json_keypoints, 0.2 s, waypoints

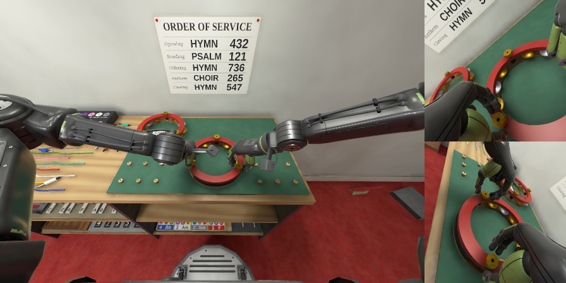R 408 -102 76, 0 1 -100, 55 83 0, 34, tips 15 22 124, 24 71 125, 7 72 126, -10 41 66, -22 39 59. L 421 80 76, -1 -1 -100, -100 3 1, 34, tips 15 -23 124, 24 -71 125, 6 -71 125, -10 -41 66, -21 -40 59. Base. Head 0 46. Camera 103 0 518, 70 0 -72, 0 -100 0
{"right": {"points": [408.7, -102.6, 195.6, 393.3, -124.4, 75.5, 423.4, -79.2, 75.7], "thumb": [15.4, 22.0, 124.4], "index": [24.3, 71.0, 125.4], "middle": [6.5, 71.5, 125.6], "ring": [-9.9, 40.5, 65.9], "little": [-21.7, 39.1, 59.4]}, "left": {"points": [422.2, 81.2, 195.8, 394.6, 81.1, 76.0, 448.2, 79.3, 75.7], "thumb": [15.5, -22.5, 124.1], "index": [23.5, -71.0, 125.4], "middle": [5.8, -71.1, 125.4], "ring": [-10.1, -40.6, 66.1], "little": [-21.1, -39.5, 59.3]}, "base": [0.0, 0.0, 0.000], "head": [0.001, 0.799]}

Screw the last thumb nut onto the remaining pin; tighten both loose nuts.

{"right": {"points": [409.4, -101.5, 196.2, 398.4, -125.5, 76.0, 421.2, -75.9, 76.4], "thumb": [15.5, 22.4, 124.4], "index": [24.3, 71.1, 125.4], "middle": [6.0, 70.9, 125.2], "ring": [-10.0, 40.5, 65.6], "little": [-21.4, 39.1, 59.5]}, "left": {"points": [422.3, 82.0, 195.1, 394.9, 78.1, 75.3, 448.0, 84.5, 74.9], "thumb": [15.8, -22.1, 124.1], "ring": [-10.1, -40.6, 65.8], "little": [-20.8, -39.6, 59.4]}, "base": [0.0, -0.1, 0.000]}
